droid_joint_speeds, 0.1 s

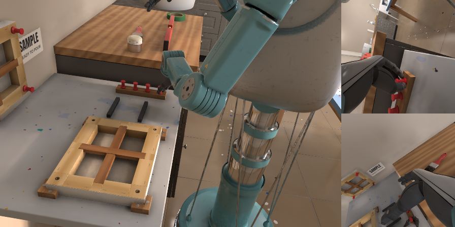R joints 33 19 -24 125 38 -88 98, 460 -44 348, 7 87 -49, 86 -30 -41, 96, tips 15 -12 123, 21 106 124, 4 106 125. L joints 20 20 -55 95 29 -44 -48, 396 0 37, 48 0 -88, -1 100 0, 10, tips 15 -33 124, 24 -59 125, 6 -58 126. Torso joints 420. Base. Camera -25 917 579, 31 -78 -54, -90 -43 10

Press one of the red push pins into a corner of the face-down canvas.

[0.00, 0.00, 0.00, 0.00, 0.00, 0.00, 0.00, 0.00, 0.000, 0.000, 0.000, 0.000, 0.000, 0.000, 0.000, 0.000, 0.000, 0.00, 0.00, 0.00, 0.00, 0.00, 0.00, 0.00, 0.94, -0.010, 0.034, 0.001, 0.000, 0.014, 0.000, 0.000, -0.028, 0.001, 0.000, 0.000, 0.000, 0.00]
